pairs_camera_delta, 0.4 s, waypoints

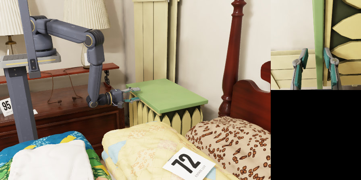R 8 21 1240, 92 -14 37, 1 94 33, 39. Camera 1218, -2 -94 -33

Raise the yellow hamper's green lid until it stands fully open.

position x=+15 y=-48 z=-9 rotation rx=-3.2 ry=-2.3 rz=+6.8 grip=-1
